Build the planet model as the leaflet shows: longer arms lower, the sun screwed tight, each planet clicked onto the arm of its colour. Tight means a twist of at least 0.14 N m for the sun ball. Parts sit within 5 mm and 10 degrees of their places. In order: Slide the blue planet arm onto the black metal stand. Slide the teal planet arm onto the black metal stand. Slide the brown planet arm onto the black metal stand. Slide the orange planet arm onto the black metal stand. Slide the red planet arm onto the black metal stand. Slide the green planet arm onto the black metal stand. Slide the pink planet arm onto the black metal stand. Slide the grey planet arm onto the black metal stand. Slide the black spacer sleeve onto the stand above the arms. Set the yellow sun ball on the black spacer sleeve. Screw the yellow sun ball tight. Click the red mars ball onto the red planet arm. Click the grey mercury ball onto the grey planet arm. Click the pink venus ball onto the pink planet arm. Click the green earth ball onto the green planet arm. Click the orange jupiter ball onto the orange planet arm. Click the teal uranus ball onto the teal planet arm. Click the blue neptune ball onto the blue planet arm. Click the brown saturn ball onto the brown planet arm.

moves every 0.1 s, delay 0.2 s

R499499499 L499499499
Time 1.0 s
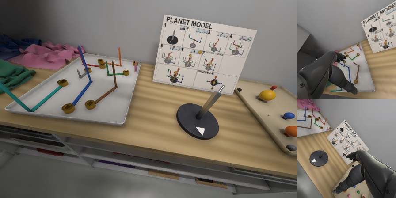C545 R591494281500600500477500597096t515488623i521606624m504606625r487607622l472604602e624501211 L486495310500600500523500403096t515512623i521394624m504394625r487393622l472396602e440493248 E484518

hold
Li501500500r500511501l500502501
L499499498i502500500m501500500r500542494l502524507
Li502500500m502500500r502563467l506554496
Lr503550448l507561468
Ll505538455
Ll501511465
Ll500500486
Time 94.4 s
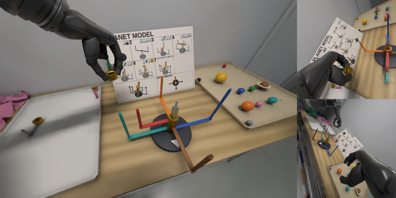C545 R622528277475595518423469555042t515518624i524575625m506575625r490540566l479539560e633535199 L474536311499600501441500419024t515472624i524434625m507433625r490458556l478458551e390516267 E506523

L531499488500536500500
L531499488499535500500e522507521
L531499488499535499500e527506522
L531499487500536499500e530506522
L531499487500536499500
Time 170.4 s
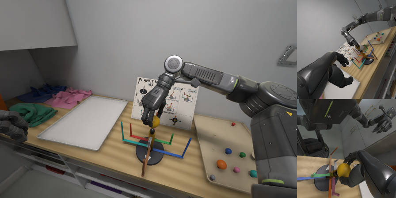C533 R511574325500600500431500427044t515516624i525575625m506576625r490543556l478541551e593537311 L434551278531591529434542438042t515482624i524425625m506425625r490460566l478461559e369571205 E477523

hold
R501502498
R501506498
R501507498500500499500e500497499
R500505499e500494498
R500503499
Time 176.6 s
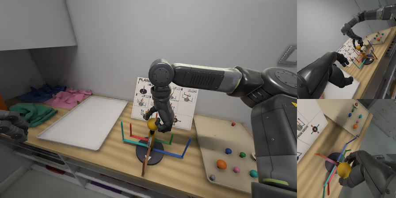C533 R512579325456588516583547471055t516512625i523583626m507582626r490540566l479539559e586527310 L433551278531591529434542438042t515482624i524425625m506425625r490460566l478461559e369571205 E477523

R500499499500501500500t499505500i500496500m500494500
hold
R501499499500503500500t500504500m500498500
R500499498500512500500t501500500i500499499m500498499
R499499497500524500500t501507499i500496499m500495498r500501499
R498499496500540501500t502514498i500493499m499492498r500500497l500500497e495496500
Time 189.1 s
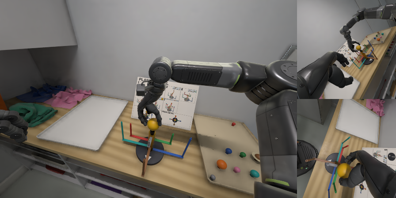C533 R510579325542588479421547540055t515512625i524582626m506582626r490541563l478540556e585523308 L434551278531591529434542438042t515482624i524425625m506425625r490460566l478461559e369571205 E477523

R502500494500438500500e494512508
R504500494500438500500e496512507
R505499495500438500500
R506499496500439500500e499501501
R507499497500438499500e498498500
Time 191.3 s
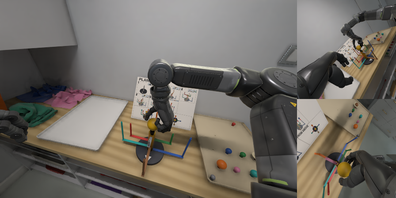C533 R512579325456588516583547471054t515512625i524582626m506581626r490541566l479539560e586528310 L434551278531591529434542438042t515482624i524425625m506425625r490460566l478461559e369571205 E477523

R500499499500502500500t500499500i500499500m500499500
R500499499500510500500t500506499i499496500m500496499r500500499l500500499
R499499498500521500500t500513498i499493500m500492498r500500497l501500497
R498499496501537500500t501518497i499491499m500490497e495495500
R497499495501551501500i499491499r500500497l501501497e494493499
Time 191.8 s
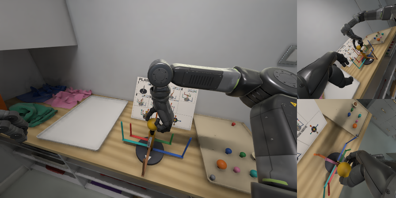C533 R512579324457588518582547466049t515515625i524580626m506579626r490541566l478539559e585527310 L433551278531591529434542438042t515482624i524425625m506425625r490460566l478461559e369571205 E477523

R496499495500559501500i499490499m500490498r500500497l501501497e494491498
R495498496500561501500e493489497
R494498497500562501500t501517497r500500497l500500498e494490497
R494499498500562501500l500500498e496490496
R494499499500562501500r500501497l500500498e497491496
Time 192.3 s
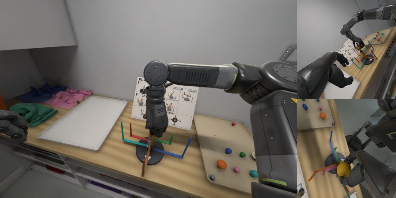C533 R511579324485588545529547417046t515517624i524578626m507578625r490540561l479540555e582523310 L433551278531591529434542438042t515482624i524425625m506425625r490460566l478461559e369571205 E477523

R495499501500561501500e498489494
R495498502500561501500r500501498l500501499e499488493
R496498503500561501500
R497499503500562501500e502494495
R498499504500562500500r500501499l500501499e504495495
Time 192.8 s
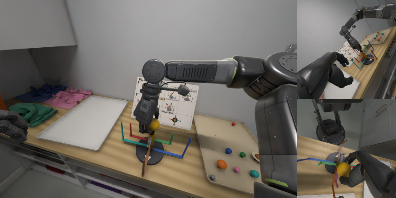C533 R510579324532588535441547435046t515516624i524577626m507577625r490541558l479540552e581518307 L434551278531591529434542438042t515482624i524425625m506425625r490460566l478461559e369571205 E477523

R499499504500562500500e504494494
R500498505501562500500t504519497i499493499r500501499e505495494
R502498504501561500500e506496494
R503498504501562500500e507498495
R504498503501562500500e506495494
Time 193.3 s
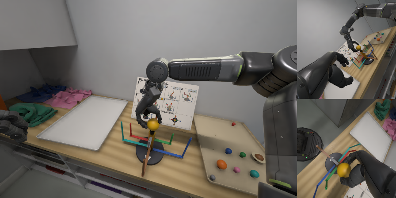C533 R510579325546588489414547520046t513516624i524577626m506577625r490542556l478542551e582514304 L434551278531591529434542438042t515482624i524425625m506425625r490460566l478461559e369571205 E477523

R504499502501561500500e505497496
R505498501500562500500e503493493
R505499500500561500500e503497496
R505499498500561500500t506519497m499491498e502496496
R505499497500560500500e501499499
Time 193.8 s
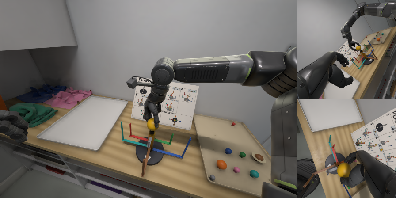C533 R511579326512588455477547585046t513516624i524577626m506577626r490542556l478542551e585513301 L433551278531591529434542438042t515482624i524425625m506425625r490460566l478461559e369571205 E477523

R504499497500552500500e498497498
R503499497500541499500e497498500
R501499497500524499500
hold
R500499499500502500500
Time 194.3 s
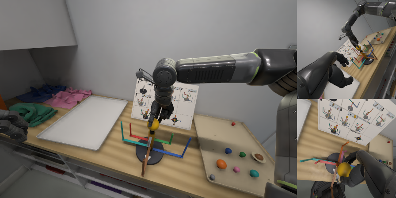C533 R512579326471588463554547570046t514517624i523578626m505577626r490542556l478542551e586511300 L433551278531591529434542438042t515482624i524425625m506425625r490460566l478461559e369571205 E477523

hold
hold
R500499499500500500500
hold
hold
hold
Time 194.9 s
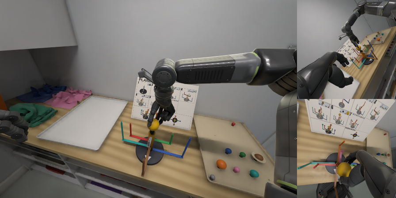C533 R512579326467588466561547564046t515517624i523578626m505578626r490542556l478542551e586511300 L433551278531591529434542438042t515482624i524425625m506425625r490460566l478461559e369571205 E477523

R499499499500499500500t503512498i499493499m500493498
R499499500500496500500t501504500i500498500m500498500
R498499500500486500500t500499500i500501500m500501500
R497499501500474500500t500499500i500501500m500501500
R496499501500458499500t500498500i500502500m500502500
R495500501500446499500t500497500i500502500m500502500
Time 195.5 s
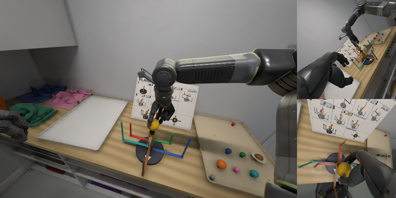C533 R512579326469588464557547568048t515516625i523579626m505579626r490542556l478542551e586512300 L433551278531591529434542438042t515482624i524425625m506425625r490460566l478461559e369571205 E477523

R495499500500440500500t500496500i500503500m500503500e503517511
R495499498500439500500i500501500e501518512
R496499497500438500500m501500500r500500503l500498504e500516511
R496499496500438500500r500499504l500499503e498514510
R497499495500439500500r500500505l501498506e498513509
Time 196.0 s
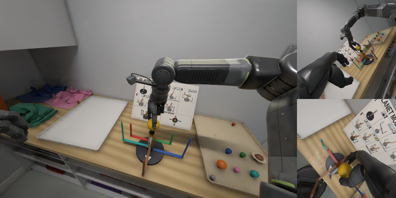C533 R510579326509588454483547587055t515512625i523582626m505583626r490542556l478542551e587518304 L433551278531591529434542438042t515482624i524425625m506425625r490460566l478461559e369571205 E477523

R497500495500438500500r500499505l501500503e496514510
R498500494500438500500r500500503l500500503e495512509
R500499493500439500500r500500502l500500502e495511508
R501499493500439501500r500500502e495512508
R502499494500439500500e494512508
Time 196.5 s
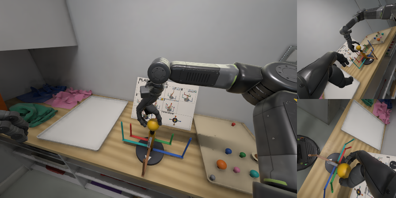C533 R510580325545588486416547527055t515511625i523582626m506582626r490541563l479540557e584524309 L433551278531591529434542438042t515482624i524425625m506425625r490460566l478461559e369571205 E477523

R504499494500438500500l500500501e495511507
R505499495500438500500r500499501e497511506
R505499496500439500500e497502502
R506500496500439500500e499499500
R506499497500438500500e500493497
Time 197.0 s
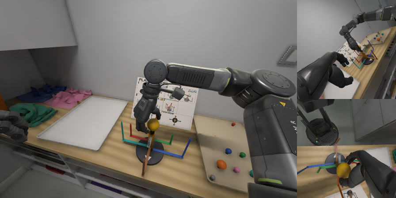C533 R510579324534588533436547439055t515511625i523582626m506582626r490541565l478540559e583530313 L433551278531591529434542438042t515482624i524425625m506425625r490460566l478461559e369571205 E477523

R507499499500438499500e501496498
R507499501500439499500e502493496
R507499501500438499500e504497497
R506499502500438500500e505494495
R505499503500440500500e506497496
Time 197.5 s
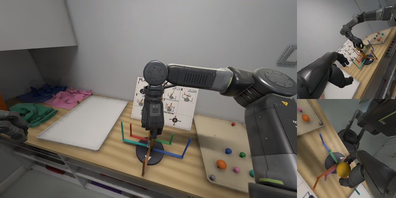C533 R511579324488588546521547415055t515511625i523582626m506582626r490541566l478540559e583528312 L433551278531591529434542438042t515482624i524425625m506425625r490460566l478461559e369571205 E477523

R504499503500451499500e505500498
R502500503500464499500e503505501
R501499502500480500500
R500499500500492500500
hold
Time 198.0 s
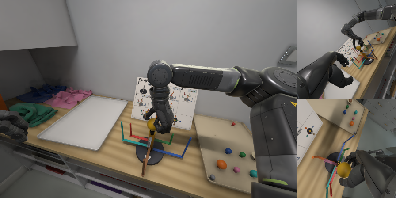C533 R512579325457588519581547465055t515511625i523582626m506582626r490541566l478540559e585527310 L433551278531591529434542438042t515482624i524425625m506425625r490460566l478461559e369571205 E477523

hold
R501499499
Rt500505500i500496500m500494500
hold
Rt500505500i500499500m500494500
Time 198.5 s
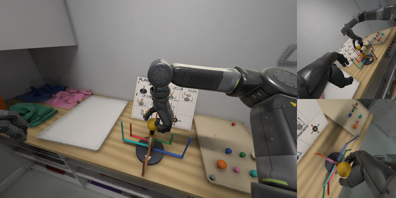C533 R512579324456588516583547470055t515512625i523582626m506582626r490541566l478540559e586528310 L434551278531591529434542438042t515482624i524425625m506425625r490460566l478461559e369571205 E477523

Rt500504500i500501500m501500499
R500499499500507500500t500503500i500498500m500497499
R499499498500518500500t501509499i500494499m500493498r500500498l501500499
R499499497500532500500t502515497i500490498m500489497r500500497l501500497
R497499496500547501500t502517497i499491499m500489497e494493499
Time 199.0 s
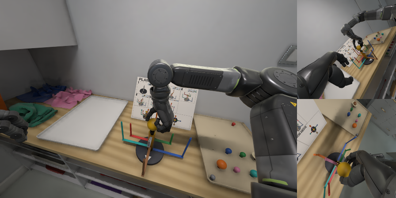C533 R512579324457588518581547465048t514516625i524580626m506579626r490541566l478540559e586527310 L434551278531591529434542438042t515482624i524425625m506425625r490460566l478461559e369571205 E477523

R496499495500557501500t502517497i499491499m500489498r500500497l501500498e495493499
R495499496500562500500i499491499r500500497l501500498e493490498
R495499497500562500500l500500498e494489497
R495499498500563500500r500500497l500500498e495489496
R495499499500561501500e498490495
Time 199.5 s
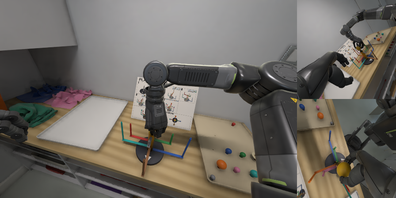C533 R511579324487588545525547415046t515517624i524578625m506577626r490540561l479540555e582524310 L433551278531591529434542438042t515482624i524425625m506425625r490460566l478461559e369571205 E477523

R495499500500561501500t501518497r500501497l500501498e498489494
R496499501500561501500e499490494
R496499502500562501500
R497498503500562501500i499493499r499501499l500501499e502492494
R498498503500561500500e503496496
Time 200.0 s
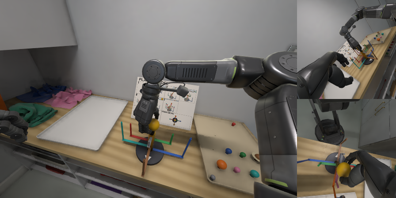C533 R510580324533588533438547437046t514516625i524577625m506576626r491541557l479541552e581518307 L434551278531591529434542438042t515482624i524425625m506425625r490460566l478461559e369571205 E477523

R499499504500561500500
R500499504501562500500t505519496r500501499l500501499e505496495
R501498504501562500500e506494493
R502499503501561501500e507499496
R503498503501562500500
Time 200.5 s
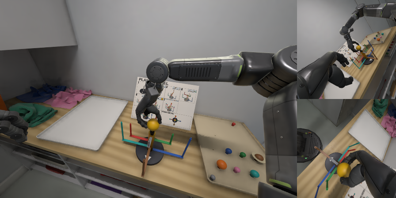C533 R510580325546588487415547524046t513516624i524577625m506576626r490542556l478542551e582514304 L434551278531591529434542438042t515482624i524425625m506425625r490460566l478461559e369571205 E477523

R504498502500561500500e505497496
R504498501500562500500e504496495
R505499500500563500500e505500497
R505499498500562500500e501495495
R504499497500562500500t506519497e501498498
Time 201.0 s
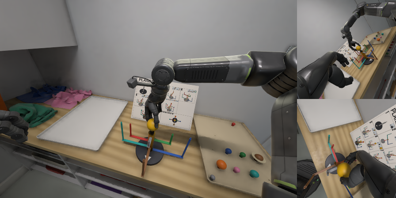C533 R511580326510588454480547586046t513516624i524577625m506577626r490543556l478542551e585513302 L433551278531591529434542438042t515482624i524425625m506425625r490460566l478461559e369571205 E477523

R503499496500556500500e498496498
R502499497500544500500e497497499
R501499497500529499500e497499501
hold
R499499499500504500500
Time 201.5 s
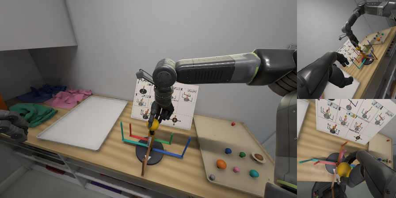C533 R512580326470588464556547569046t514517624i524578625m506577626r490543556l478542551e586511300 L433551278531591529434542438042t515482624i524425625m506425625r490460566l478461559e369571205 E477523

hold
hold
R500499499500500500500
hold
Rt506518497
hold
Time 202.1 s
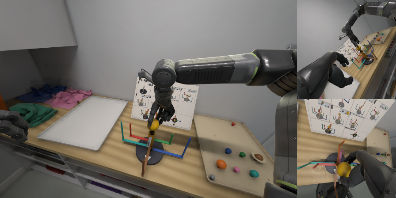C533 R512580326468588467561547564046t514517624i524578625m506577626r490543556l478542551e586512300 L433551278531591529434542438042t515482624i524425625m506425625r490460566l478461559e369571205 E477523

R499499500t505515498m500491498
Rt502506499i500497500m500496499
R498499500500497500500t499500500i500501500m500501500
R497499501500488500500t500499500
R496499501500477500500t500498500i500502500m500502500
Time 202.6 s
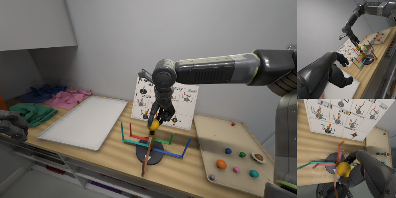C533 R512580326467588467561547564046t515516624i524578625m506577626r490543556l478542551e586512300 L433551278531591529434542438042t515482624i524425625m506425625r490460566l478461559e369571205 E477523

R496499501500461500500t501498500i500502500m500502500
R496499501500448500500t500497500i500503500m500503500
R495499500500440500500i500502500e503517511
R495499499500439500500t500498500i500499500e502517511
R496500498500438500500i500499500r500498503l500500503e500517511
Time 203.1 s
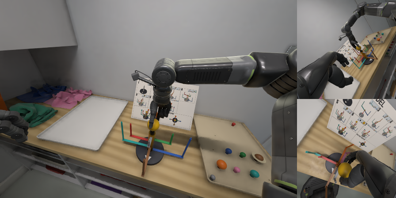C533 R511580326487588455524547585053t515514624i524582625m506582626r490543556l478542551e586514302 L433551278531591529434542438042t515482624i524425625m506425625r490460566l478461559e369571205 E477523

R496499497500438500500m501499500r500498506l500499504e497514510
R496499495500438500500r500499505l501497506e496514510
R497499494500439500500l500498503e496512509
R498500494500438500500r500500502e495512509
R499499494500438500500r500500502l500500502e494512509
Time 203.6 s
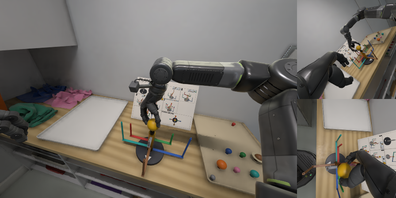C533 R510579326534588467438547562055t515512624i524582625m506582626r490541561l478541555e586522307 L433551278531591529434542438042t515482624i524425625m506425625r490460566l478461559e369571205 E477523

R501499493500439500500r500500502e495512508
R502499493500439500500r500500502e496511507
R503499494500438500500r500500502l501500501e495511507
R504499495500439500500m500500499e496510506
R505500495500439500500r500500502e497502502
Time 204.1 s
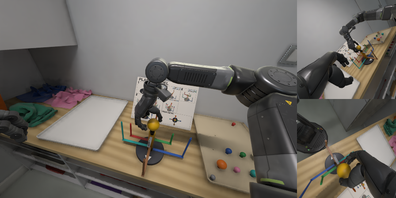C533 R510579324545588514415547475055t515512624i524582625m507582626r490541564l478540558e583528311 L434551278531591529434542438042t515482624i524425625m506425625r490460566l478461559e369571205 E477523

R506499496500439500500l500499501e498498500
R507499497500438499500e498496499
R507499499499438499500e501498499
R507500500500439499500e502493496
R506499502500439500500e505495496
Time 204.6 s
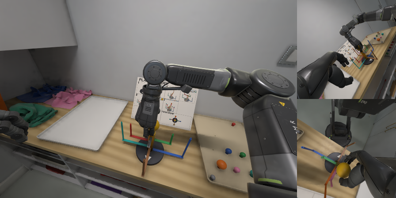C533 R511580324510588547481548414055t515512624i524582625m507582625r490541566l479539560e582529313 L433551278531591529434542438042t515482624i524425625m506425625r490460566l478461559e369571205 E477523

R506499502500438500500e505492494
R506499503500439500500
R504499503500448499500
R502499503500460499500
R501499501500477499500
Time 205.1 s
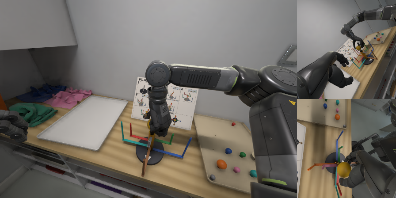C533 R512579324464588531566548442055t515512624i524582625m507582625r490541566l478539560e585526310 L434551278531591529434542438042t515482624i524425625m506425625r490460566l478461559e369571205 E477523

R501499500500490500500
hold
hold
R501499499500501500500t500502500i500498500m500499500
Rt500505500i500495500m500495500
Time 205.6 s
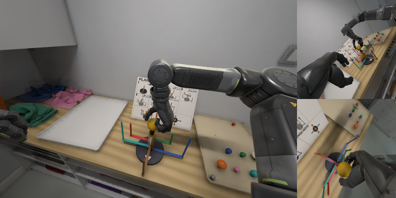C533 R512579324456588515583547471055t515512624i524582625m507582625r490541566l478539560e586528310 L434551278531591529434542438042t515482624i524425625m506425625r490460566l478461559e369571205 E477523

R500499499500501500500i500495500
R500499499500503500500t500505500i500501500m500495500
R499499498500512500500t500499500i500499500m499500500
R499499497500524501500t501506500i499496500m500497500r500500499l500500499
R498499496500540501500t501512498i499492499m500494498r500500497l501500497e496496500
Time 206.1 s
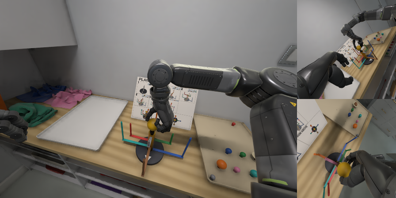C533 R512579324456588517582547468049t515516624i524580625m507579625r490541566l478539560e585527310 L434551278531591529434542438042t515482624i524425625m506425625r490460566l478461559e369571205 E477523

R497499496500553500500t501517497i499490499m500491498e494494500
R495499496500560500500r500500497l501501497e492491499
R495499496500562500500t501517497i499490499m500491498r500500497l501501497e493489497
R495499497500562501500r500500497e495489496
R494499498500562501500r500500497l500500498e496490496
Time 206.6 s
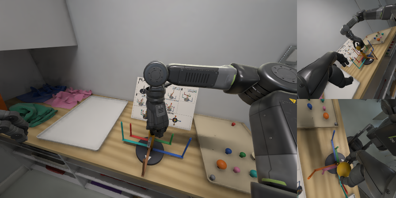C533 R511580324482588543534547419046t515517624i524579625m506578625r490541563l479539556e583525310 L433551278531591529434542438042t515482624i524425625m506425625r490460566l478461559e369571205 E477523

R494499499500562501500r500500497l500500498e497489495
R495499501500562501500e498489494
R495499502500561500500i499492499m499493499r500501497l500501498e499488493
R496499502500562500500e500488492
R497499503501561501500e503494495
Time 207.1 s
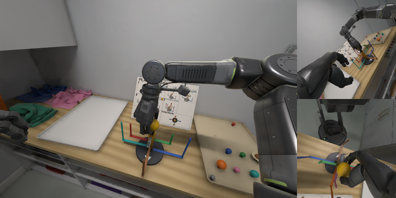C533 R510580324530588537445547431046t514516624i524577625m507577625r490540559l479540553e581519308 L433551278531591529434542438042t515482624i524425625m506425625r490460566l478461559e369571205 E477523

R498498504501562501500t503519497r499501499l500501499
R499499504500562501500e505496495
R500499504500561500500e505498496
R501499504500562500500e506496494
R503499504501562500500e506496494
